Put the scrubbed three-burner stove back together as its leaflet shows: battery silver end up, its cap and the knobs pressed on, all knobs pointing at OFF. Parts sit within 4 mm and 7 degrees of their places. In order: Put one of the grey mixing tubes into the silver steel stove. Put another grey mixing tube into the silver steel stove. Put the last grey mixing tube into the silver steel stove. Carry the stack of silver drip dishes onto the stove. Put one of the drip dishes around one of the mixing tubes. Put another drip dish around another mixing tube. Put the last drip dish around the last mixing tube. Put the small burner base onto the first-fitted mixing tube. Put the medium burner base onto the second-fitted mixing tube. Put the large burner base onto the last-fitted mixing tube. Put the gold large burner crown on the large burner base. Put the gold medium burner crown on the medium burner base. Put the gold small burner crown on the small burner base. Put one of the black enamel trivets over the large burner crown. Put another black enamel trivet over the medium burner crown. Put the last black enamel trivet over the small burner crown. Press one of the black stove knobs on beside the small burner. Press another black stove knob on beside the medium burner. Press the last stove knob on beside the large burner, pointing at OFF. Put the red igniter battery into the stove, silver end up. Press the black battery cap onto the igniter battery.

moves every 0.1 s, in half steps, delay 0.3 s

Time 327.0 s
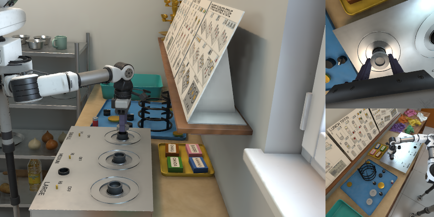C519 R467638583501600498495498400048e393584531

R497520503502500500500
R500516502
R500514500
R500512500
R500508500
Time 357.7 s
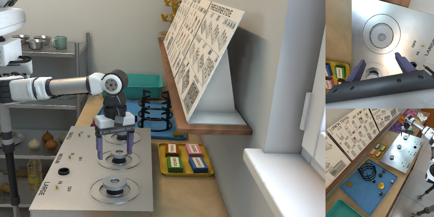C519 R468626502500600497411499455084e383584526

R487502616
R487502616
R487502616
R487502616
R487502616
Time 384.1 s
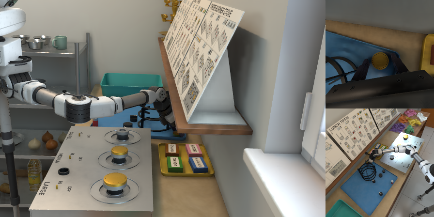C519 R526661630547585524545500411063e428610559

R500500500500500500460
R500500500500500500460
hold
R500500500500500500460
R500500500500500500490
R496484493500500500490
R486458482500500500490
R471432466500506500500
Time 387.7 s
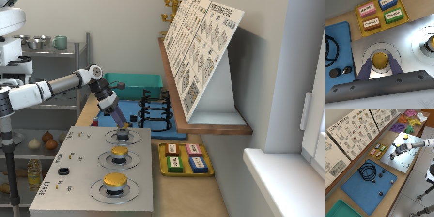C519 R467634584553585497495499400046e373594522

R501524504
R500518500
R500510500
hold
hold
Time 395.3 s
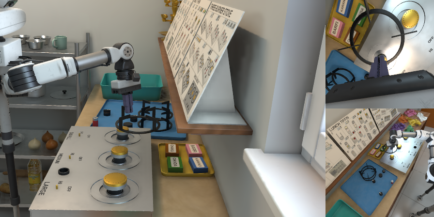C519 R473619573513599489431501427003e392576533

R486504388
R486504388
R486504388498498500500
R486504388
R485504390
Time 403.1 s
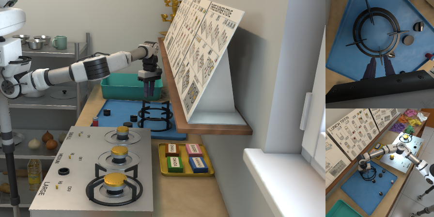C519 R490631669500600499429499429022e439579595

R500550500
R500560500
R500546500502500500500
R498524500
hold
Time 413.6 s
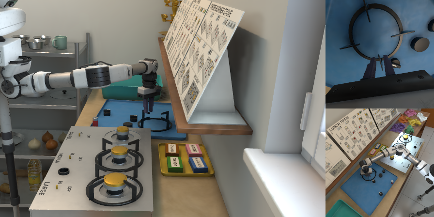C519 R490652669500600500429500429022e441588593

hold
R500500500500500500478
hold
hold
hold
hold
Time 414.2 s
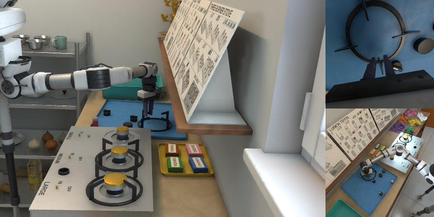C519 R490655669500600499429500429022e441589593

hold
R499484498
R499454498
R493424488
R482408471500498498500
R469416447
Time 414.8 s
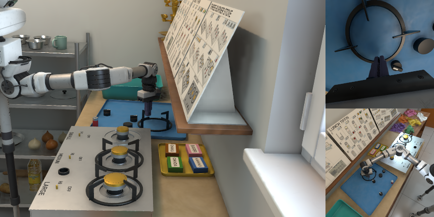C519 R489655668500600500429500429003e441589593

R456436426
R449456412
R446466407498498501500
R447470405e445472411
R447470405498498500500
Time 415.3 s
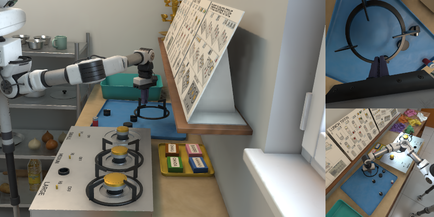C519 R484636659501600501430501429003e436579582

R449470402
R452470400500498500500
R456472399500498502500
R458470400
R458476400498498501500
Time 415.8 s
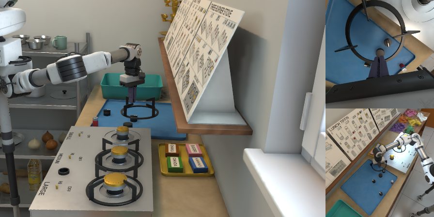C519 R470628635501600500431501428003e422573559

R463488397
R470514400
R481542409
R489560425e450532459
R497558446
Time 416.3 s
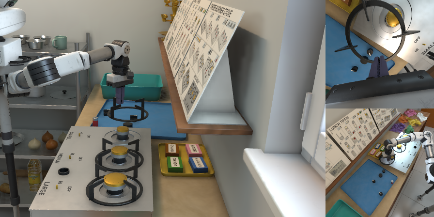C519 R460622610500600500432500427003e403572540

R500540467
R501518486
R500504498
hold
hold
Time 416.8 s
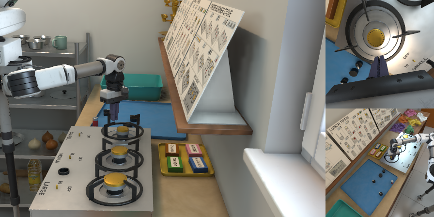C519 R457634593499600500432500427003e391580531

R500498500500498498500
R500500500
R500510500
R500520500
R502524500
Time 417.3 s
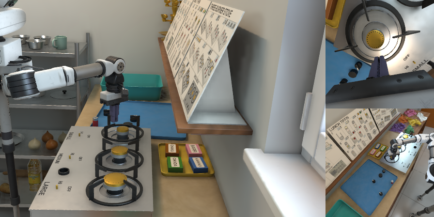C519 R457635593500600501432500426003e391580531

R502518500
R500510500
hold
hold
hold
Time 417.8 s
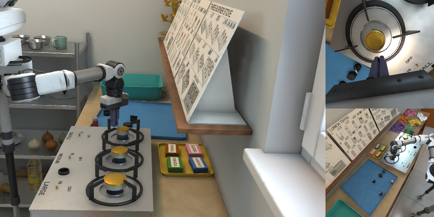C519 R457639593500600501432500426003e391583530

R500500500500500500521
hold
hold
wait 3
R500486500
R500458500
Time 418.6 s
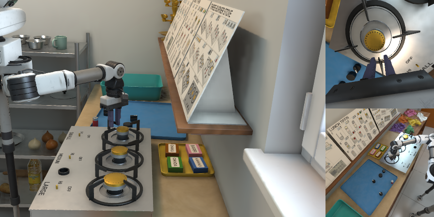C519 R457640593500600500432500426024e391583530

R497430512500498500500
R493414529500494500500
R487426556500488500500
R480456582500482500500
R478486602500478500500
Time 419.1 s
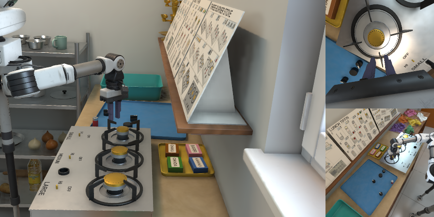C519 R457630594500600501433500426024e391579531

R476502607500476500500
R476508607500474500500
R474510607500474500500
R474510607500474500500
R476510607500474500500
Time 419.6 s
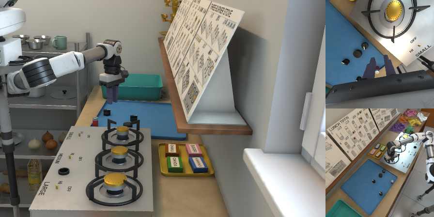C519 R452622617500600500447500415024e402573539

R476510607500474500500
R476510607500476500500e572518579
R477510606500476500500e571526583
R476510607502474500500
R476508607500474500500
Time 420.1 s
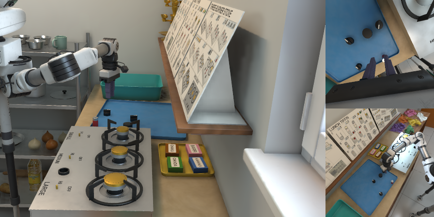C519 R445625644500600499468500405024e418571556

R476510607500474500500
R477522604502476500500
R480542594502476500500
R484564574502478499500
R489584553500480498500
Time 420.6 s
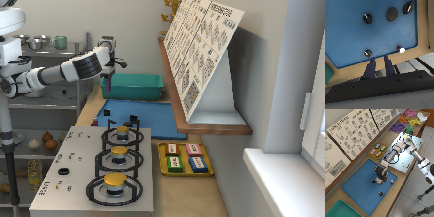C519 R440627671500600499490499401024e433574579

R493588529500486500500
R497576514
R499552504
R500524502
hold
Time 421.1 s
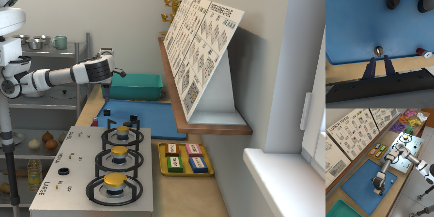C519 R436646686500600499506499400024e440582596

hold
R500522500502500500500
R501542502
R501550502
R500538502
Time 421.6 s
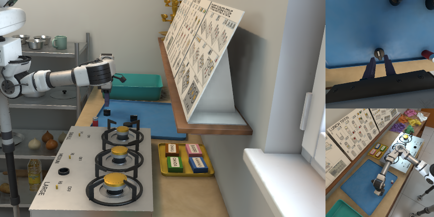C519 R436651686500600499506499400024e441585597

R500522500
hold
hold
R500502500500500500476
hold
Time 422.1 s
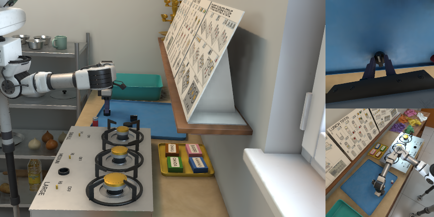C519 R436659687500600500506500400024e442589597

hold
hold
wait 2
R500486498
R500458498
R499424494
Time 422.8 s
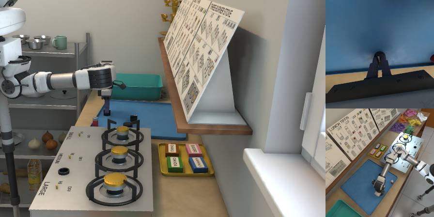C519 R436659687500600500506500400011e442589597

R497400487
R495396468
R494406447
R491430426
R489458407
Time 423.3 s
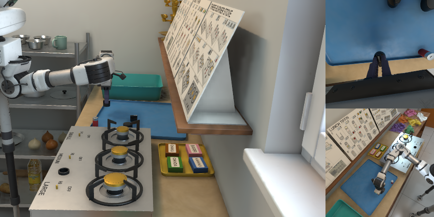C519 R436643685500600500506500400011e440583595

R487484392
R486496386
R486502386500502500500
R488502388
R488502388
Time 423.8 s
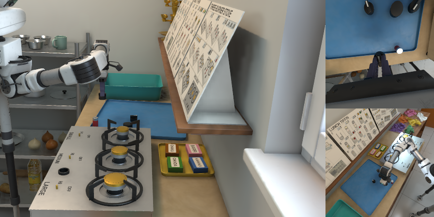C519 R433631663500600501506501400011e433577575

R486500388
R486500386
R486500386
R486500388498502501500
R486500388e383506429
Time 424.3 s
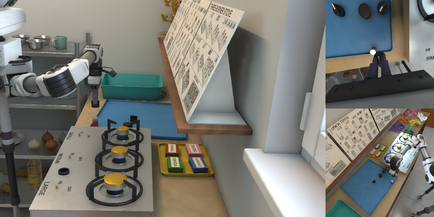C519 R430631634501600502505502400011e416582548

R488500388e373492439
R486500388e370498448
R487504390e370496461
R487510390e374504470
R490520405
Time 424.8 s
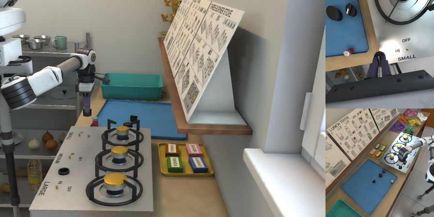C519 R426630606500600501504501400011e388587527

R491532434
R496534464
hold
R500504498
hold
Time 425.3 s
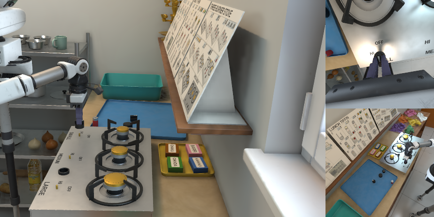C519 R423636583500600501504501400011e360591520

R500500500
R500506500
R501518502
R501524502
R501522502
R500518500
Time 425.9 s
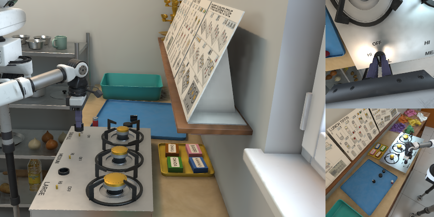C519 R423637582500600501504501400011e359593520

R500516500
R500512500
R500506500
hold
hold
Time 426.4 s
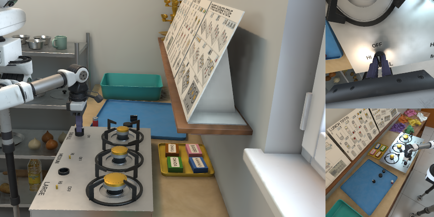C519 R423642582500600501504501400011e359596520

R500506500
R500512500
R500518500
R500524500
R500528500500502502500
R500532500
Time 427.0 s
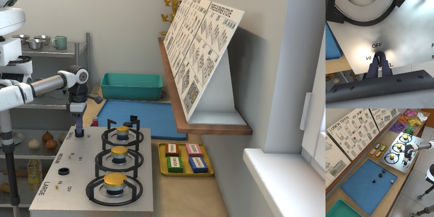C519 R423643582500600501504501400011e359597520

R500534500
hold
R500536500
R500534500
R500526500
R500518500
R500506500
R500498500
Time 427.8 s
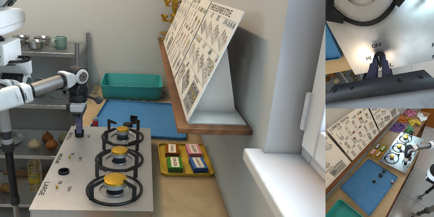C519 R423644582500600500504500400011e359597520

R500496500
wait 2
R500496500500500500540
R500496500500500500540
R500496500500500500540
R500496500500500500540
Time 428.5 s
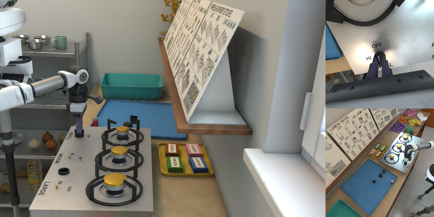C519 R423644582500600500504500400011e359596520

R500496500500500500540
hold
hold
hold
R500484500
R501456502
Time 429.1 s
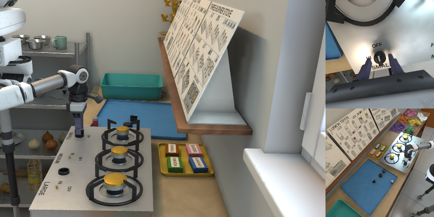C519 R423643582500600501504501400052e359596520

R507430514500502500500
R518420535500504500500
R531432559500506502500
R544460581500508502500e599438532
R552484593502510500500e606448540
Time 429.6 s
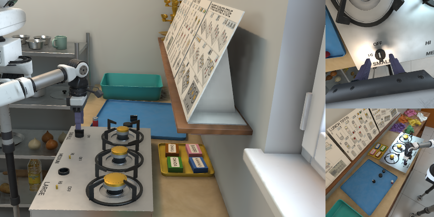C519 R424635583500600500504500400052e361592520

R555498597502510499500
R554504599500510498500
R554506599500512500500
R556504600500512500500
R557504598500510498500
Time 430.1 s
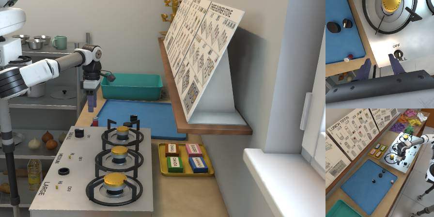C519 R435625603500600501496501400052e385578529

R554504599500510498500
R554504599502512499500e586502580
R554504599502512500500e587522583
R555504597502510500500e578520587
R555504597500510500500e566508592
